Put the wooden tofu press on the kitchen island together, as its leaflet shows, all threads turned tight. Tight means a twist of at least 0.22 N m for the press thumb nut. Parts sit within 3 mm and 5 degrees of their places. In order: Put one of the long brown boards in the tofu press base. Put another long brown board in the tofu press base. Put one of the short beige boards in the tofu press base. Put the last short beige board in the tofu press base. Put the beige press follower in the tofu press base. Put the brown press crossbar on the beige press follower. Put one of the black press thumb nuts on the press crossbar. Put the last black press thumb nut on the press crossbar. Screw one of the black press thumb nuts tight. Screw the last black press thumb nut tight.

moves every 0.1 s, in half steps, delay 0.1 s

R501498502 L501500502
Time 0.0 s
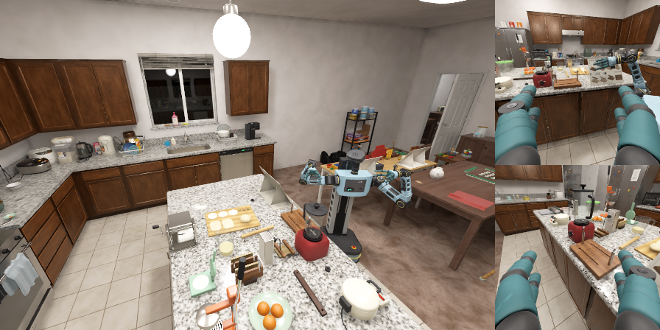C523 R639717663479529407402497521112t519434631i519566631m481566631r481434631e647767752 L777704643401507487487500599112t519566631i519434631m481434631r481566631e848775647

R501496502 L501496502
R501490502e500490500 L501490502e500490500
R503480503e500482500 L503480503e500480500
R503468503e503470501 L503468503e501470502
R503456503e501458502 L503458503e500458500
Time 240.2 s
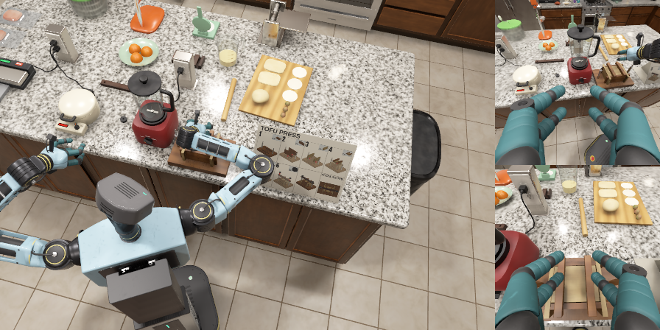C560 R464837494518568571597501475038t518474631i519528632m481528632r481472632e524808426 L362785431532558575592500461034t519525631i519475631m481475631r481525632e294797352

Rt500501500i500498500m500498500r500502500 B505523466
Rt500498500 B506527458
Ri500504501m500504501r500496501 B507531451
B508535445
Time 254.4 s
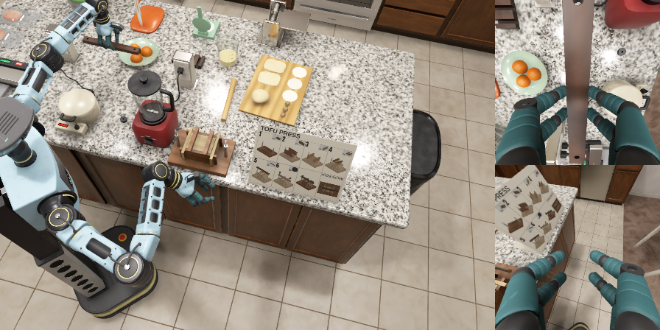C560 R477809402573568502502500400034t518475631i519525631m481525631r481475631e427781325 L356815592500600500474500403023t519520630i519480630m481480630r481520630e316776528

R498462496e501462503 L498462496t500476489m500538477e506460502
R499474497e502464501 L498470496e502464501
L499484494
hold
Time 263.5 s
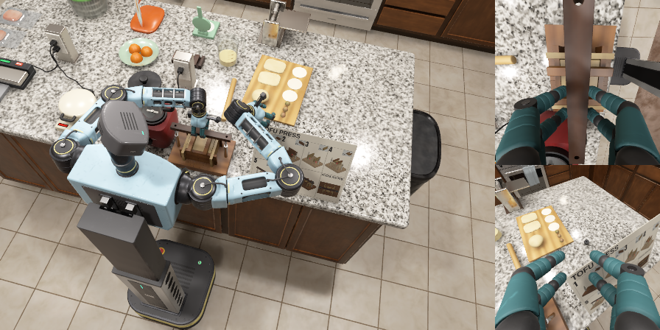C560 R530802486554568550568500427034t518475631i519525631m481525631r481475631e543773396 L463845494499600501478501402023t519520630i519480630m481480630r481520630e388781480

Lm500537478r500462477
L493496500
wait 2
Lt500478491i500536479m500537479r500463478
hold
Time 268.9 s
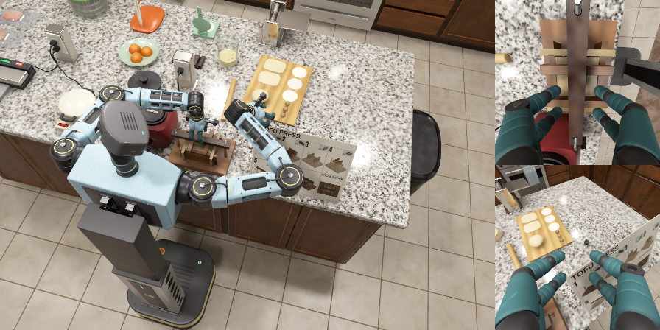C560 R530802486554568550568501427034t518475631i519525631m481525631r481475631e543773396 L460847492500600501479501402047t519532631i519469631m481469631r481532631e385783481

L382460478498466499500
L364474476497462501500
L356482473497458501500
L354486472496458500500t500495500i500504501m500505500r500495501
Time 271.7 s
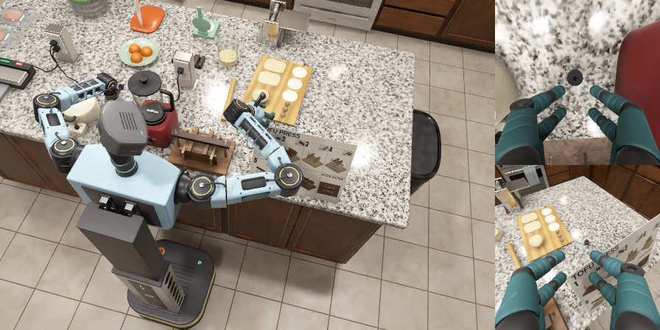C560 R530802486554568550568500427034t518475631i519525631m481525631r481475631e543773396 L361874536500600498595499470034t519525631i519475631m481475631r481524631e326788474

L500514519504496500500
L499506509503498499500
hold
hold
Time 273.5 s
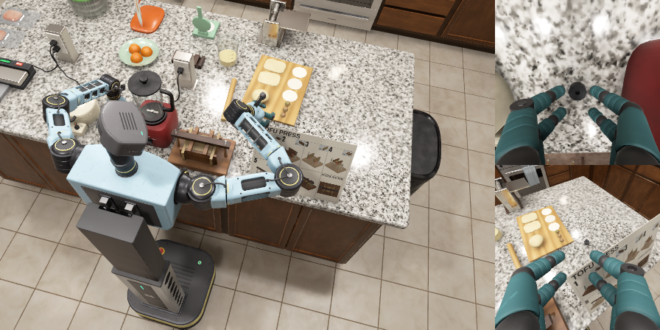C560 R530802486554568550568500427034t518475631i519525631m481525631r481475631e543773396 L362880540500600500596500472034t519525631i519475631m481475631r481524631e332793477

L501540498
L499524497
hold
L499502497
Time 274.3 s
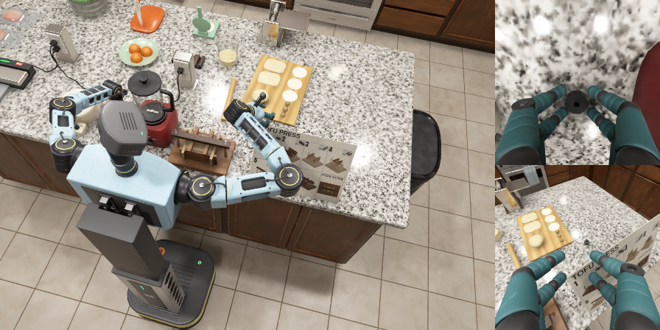C560 R530802486554568550568500427034t518475631i519525631m481525631r481475631e543773396 L362888540500600500596500472025t519520631i519479631m481480631r481521631e336797477

Lt500495498i500509497m500510496r500491497
Lt500499500i500501500m500502499r500499500
Lt500495499i500505499m500506499r500495499
Lt500494499i500507498m500508498r500492498
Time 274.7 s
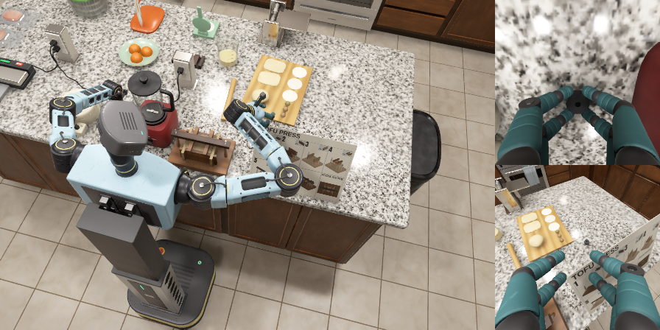C560 R530802486554568550568500427034t518475631i519525631m481525631r481475631e543773396 L362888540500600500596500472012t519514630i519486630m481487630r481514630e336797477

Lt500494498i500508497m500509497
Lt500497499i500505498m500505498r500496498
hold
L499496497
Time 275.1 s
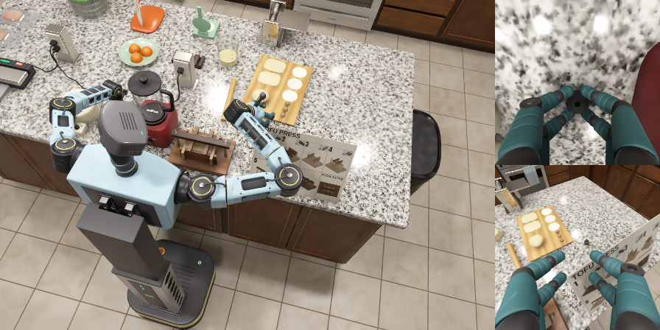C560 R530802486554568550568500427034t518475631i519525631m481525631r481475631e543773396 L362888540500600500596500472009t519512630i519487630m481489630r481513630e336797477

L499492497i500504499
L499478497
L499462497
L499444497
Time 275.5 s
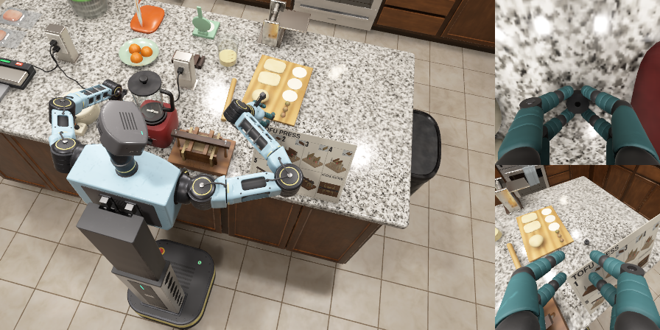C560 R530802486554568550568500427034t518475631i519525631m481525631r481475631e543773396 L362887540500600500596500472010t519512630i519487630m481489630r481513630e335796477

L499436497
L499450497
Lt500496499i500506498m500506498r500494499
Lt500496498i500507497m500507497r500493498
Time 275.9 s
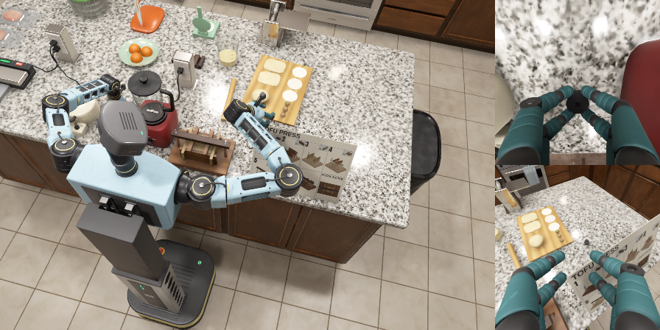C560 R530802486554568550568500427034t518475631i519525631m481525631r481475631e543773396 L362878540500600501596500472010t519512630i519487630m481489630r481513630e331792476

L499496497
Lt500497499i500505498m500504498r500496498
Li500504499
L494490494m500504499
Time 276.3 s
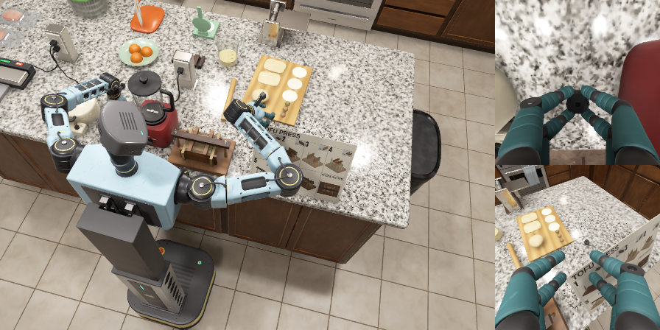C560 R530802487554568550568500427034t518475631i519525631m481525631r481475631e543773396 L362877540500600500596500472009t519512630i519487630m481489630r481513630e330791476

L489474488r500496499
L480456480
L472438473
L464424468
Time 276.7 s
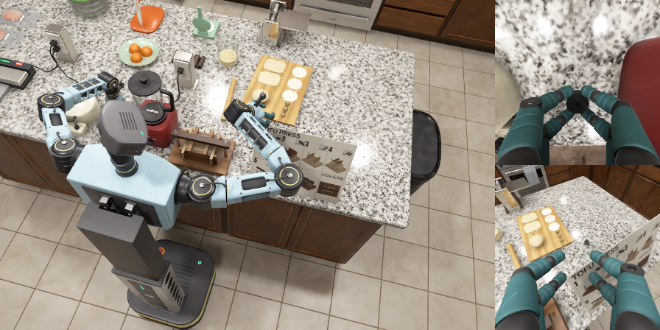C560 R530802487554568550568500427034t518475631i519525631m481525631r481475631e543773396 L360874539500600500596500472009t519512630i519487630m481488630r481513630e327789475

L456410461i500507498m500506498r500494498
L453402458t499496498i500508497m500508497r500493497
L453400458e445460456
L455406462e455464460
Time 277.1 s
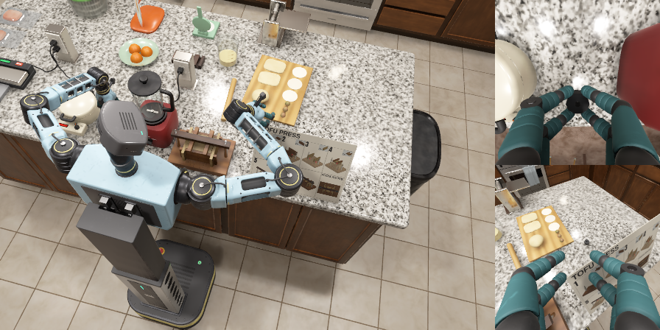C560 R530802486554568550568500427034t518475631i519525631m481525631r481475631e543773396 L354860533500600501596500472009t519512630i519487630m481489630r481513630e317783468

L459416467497500501500
L468430473
L473444478
L482462484
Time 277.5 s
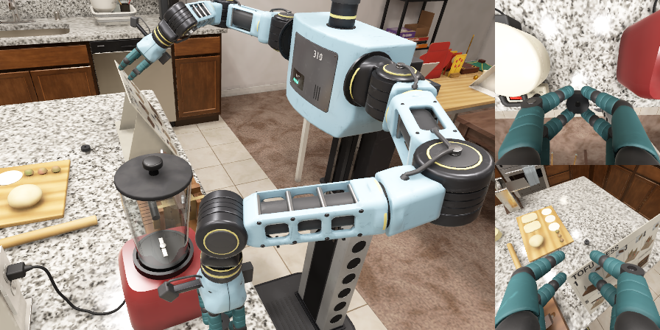C534 R423592506428568513518500598034t518475631i519525631m481525631r481475631e487562571 L500635335499600499465500594009t518512630i519487630m481489630r481513630e576567345

L514478497
L506490500t500497499i500505497m500506497r500495498
Li500504498m500504498r500496499
hold
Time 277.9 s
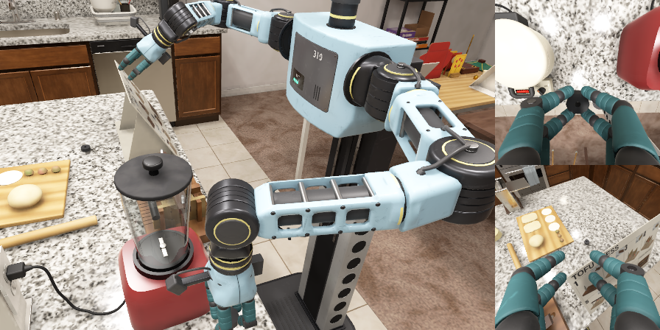C534 R423592506428568513518500598034t518475631i519525631m481525631r481475631e487562571 L503630334500600500465500594009t519512630i519487630m481489630r481513630e579566345

hold
Lt500498500 B499498502
B497493509
B494486520
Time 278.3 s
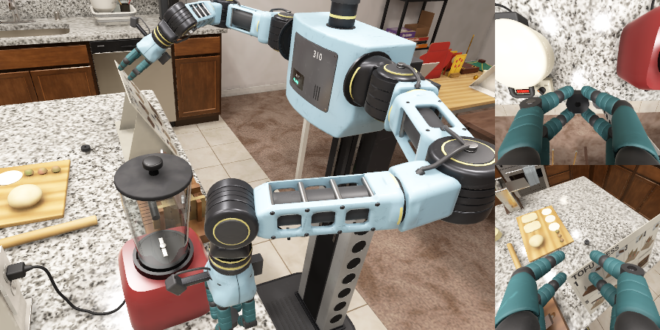C534 R423592506428568513517500598034t518475631i519525631m481525631r481475631e487562572 L503630334500600500465500594009t519513630i519487630m481489630r481513630e579566346

B491479531
B488472540
B485465549
B483459557
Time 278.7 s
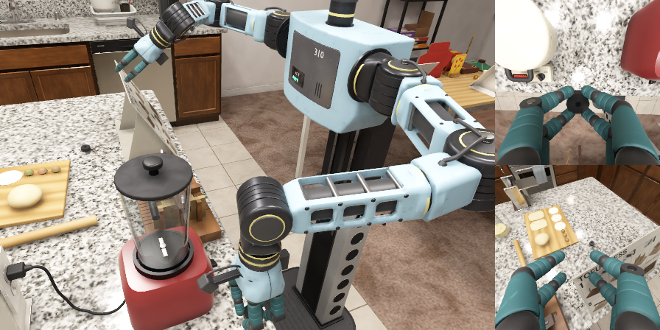C534 R421591502427568506509500600034t518475631i519525631m481525631r481475631e479562573 L516631338500600500457500590010t519513631i519487630m481489630r481513630e590566356

B482454564
B480450570
B479447575
B479444578
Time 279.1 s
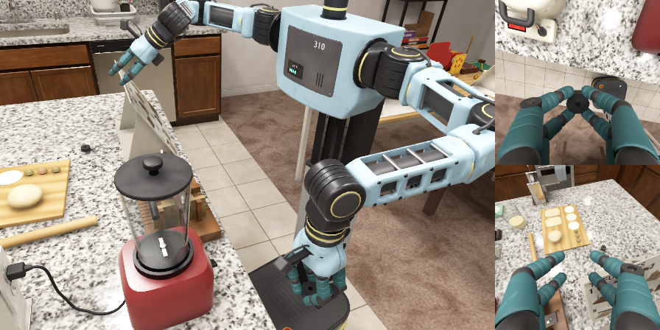C534 R418591494427568493490500600034t518475631i519525631m481525631r481475631e462562574 L542630350500600500441500580010t519513631i519487630m481489630r481513630e612566382

B478443580
B478442580
B478443579
B479445577
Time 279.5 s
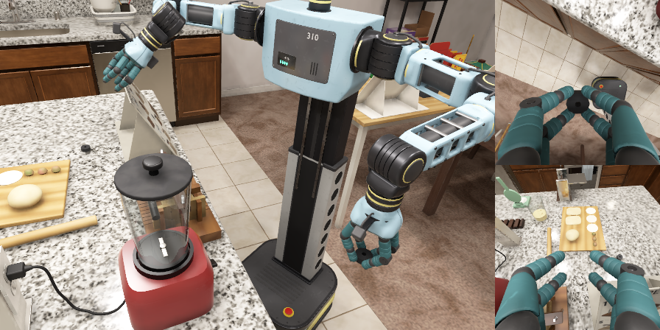C534 R417591482431568475467500594034t518475631i519525631m481525631r481475631e440562571 L571630373500600500423500564010t519513631i519487630m481489630r481513630e631566419

B480448574
B481451568
B482456562
B484461554
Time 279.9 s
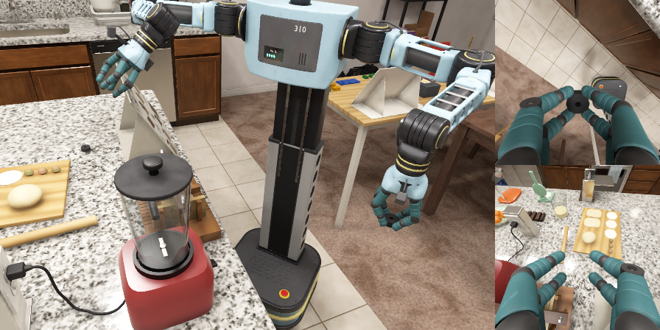C534 R418592471439568459445500583034t518475631i519525631m481525631r481475631e417562561 L594630402500600500410500544010t519513631i519487630m481489630r481513630e642566465

B486467546
B489474537
B492482527
Lt500497499i500503499 B495489516
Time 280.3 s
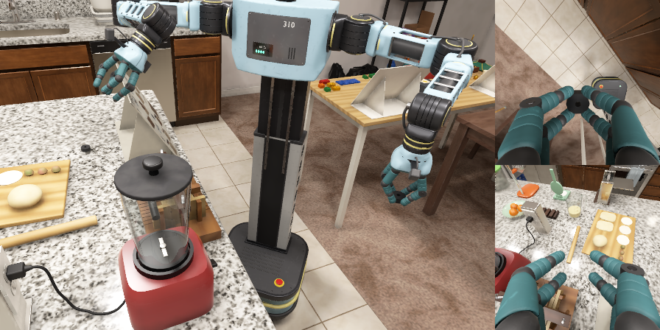C534 R419592466444568452435501576034t518475631i519525631m481525631r481475631e410562556 L603630418500600500405500532010t519513631i519487630m481489630r481513630e643566483

hold
hold
hold
hold
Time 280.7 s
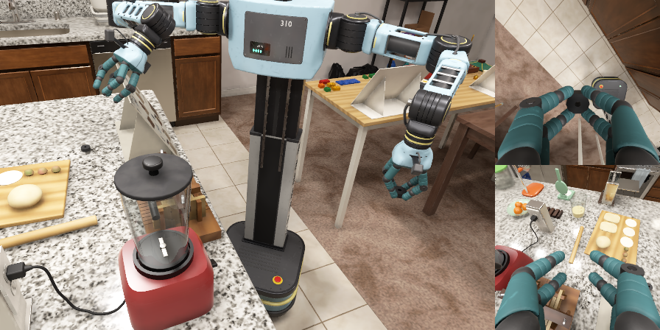C534 R420592464446568451433500574034t518475631i519525631m481525631r481475631e408562554 L605630422500600500405500530009t519513631i519487630m481489630r481513630e642566488

hold
hold
hold
hold
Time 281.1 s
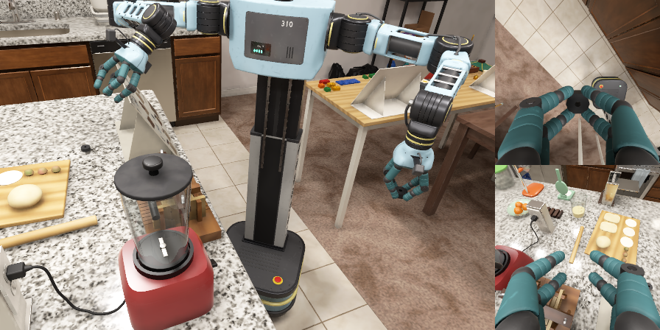C534 R420592464446568451433500574034t518475631i519525631m481525631r481475631e408562555 L605630422500600500405500530009t519513631i519487630m481489630r481513630e643566488

hold
R491508510500504496500
R478516517501510491500
R465526526503516486500
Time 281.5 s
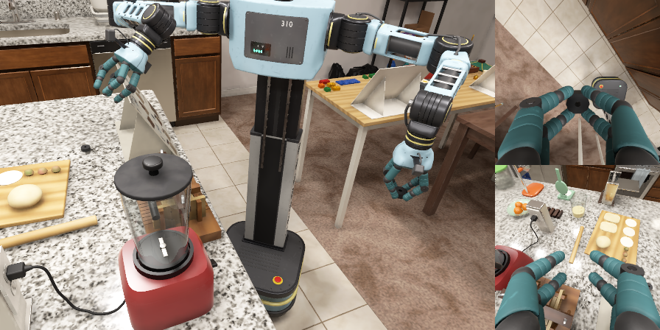C534 R420592464446568451433501575034t518475631i519525631m481525631r481475631e408562555 L605630422500600500405500530009t519513631i519487630m481489630r481513630e643566488

R456534531504520483500
R448542539505524479500
R439550542506526476500
R432556547508530471500
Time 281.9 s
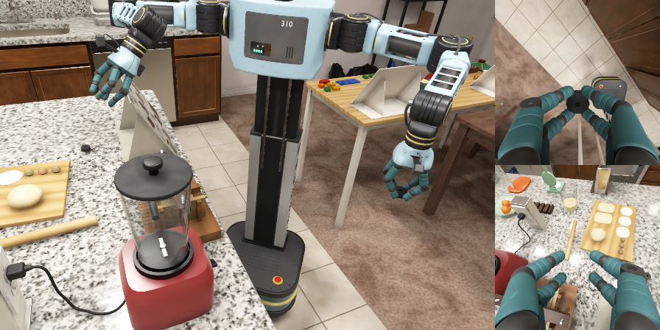C534 R413597469448574458442505581034t518475631i519525631m481525631r481475631e407564560 L605630422500600500405500530009t519513631i519487630m481489630r481513630e643566488

R427560551508532471500
R424562554508534469500
R423564557508536469500
R424566559508536469500
